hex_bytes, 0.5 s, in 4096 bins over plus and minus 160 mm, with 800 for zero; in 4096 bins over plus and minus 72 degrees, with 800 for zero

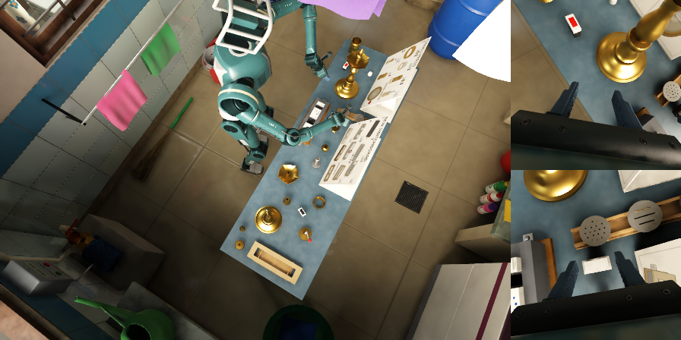R 393 1637 835, 26 85 46, 87 0 -50, 61. L 321 1564 1088, 51 85 13, 25 0 -97, 56. Base. Camera 2437, -6 95 31, 100 6 0

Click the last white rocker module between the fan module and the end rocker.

8098007EF800800800A2E8008008008008008007DB800800800
